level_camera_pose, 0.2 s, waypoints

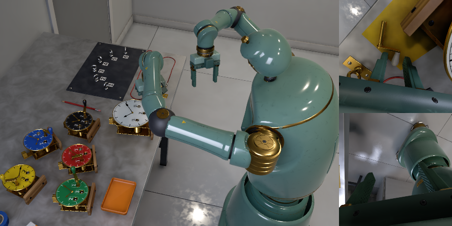R 190 914 1124, 8 98 -21, 93 0 36, 84. L -32 996 1071, -2 100 2, -92 -1 -39, 30. Camera 1009, 4 70 71, 100 -5 0
R548729531508598479593500536084 L492749518498600502408499461030

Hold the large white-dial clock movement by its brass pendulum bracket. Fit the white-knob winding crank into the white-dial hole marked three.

R547729531 L492740517497600502409499460030
